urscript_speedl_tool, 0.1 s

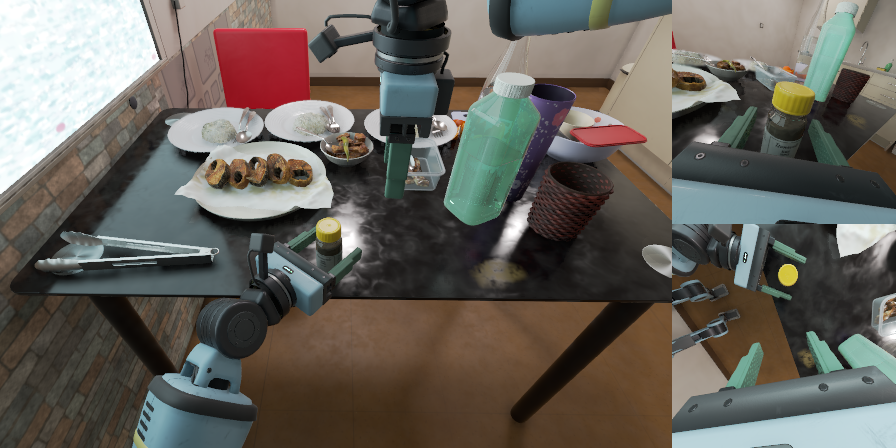R 70 233 348, 0 100 0, 9 0 100, 62. L -2 411 395, 63 8 77, 77 1 -63, 73. Camera 461, 0 68 73, 100 0 0

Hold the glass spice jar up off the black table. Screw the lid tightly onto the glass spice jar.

speedl(in_tool([0.000, 0.000, 0.000, 0.00, 0.00, 0.00]), a=5) # right
rq_move(112) # right
speedl(in_tool([-0.005, -0.005, -0.042, 0.00, 0.00, 0.00]), a=5) # left
rq_move(87) # left
